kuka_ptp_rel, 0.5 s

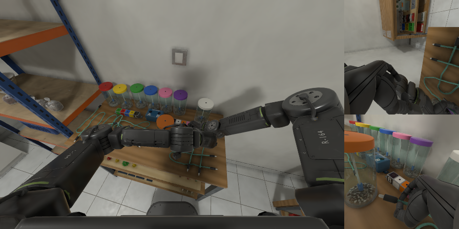R joints 92 34 -142 99 164 19 -19, 515 -98 78, -7 49 -87, 99 14 0, 0, tips 15 30 91, 16 44 92, 5 37 53, -8 35 48, -18 34 43. L joints 58 14 -82 122 29 -66 -25, 388 -142 230, 72 -16 -67, 34 93 15, 15, tips 14 -20 90, 14 -59 91, 6 -36 62, -8 -34 55, -18 -33 50. Torso joints 855. Base. Head 0 49. Camera 133 -1 672, 66 0 -75, 0 -100 0

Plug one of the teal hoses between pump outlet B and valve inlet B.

R: PTP_REL {A1 10.58, A2 11.15, A3 8.37, A4 3.01, A5 -17.95, A6 -25.58, A7 14.64}
R: GRIP(0.4)
R: SET_thumb({thumb_x 2.0, thumb_y 8.5, thumb_z -11.7})
R: SET_index({index_x 3.1, index_y -7.2, index_z -12.7})
R: SET_ring({ring_x -0.9, ring_y 0.7, ring_z -0.8})
L: PTP_REL {A1 -6.95, A2 3.84, A3 -1.42, A4 -0.36, A5 -12.77, A6 -1.72, A7 7.20}
L: GRIP(15.0)
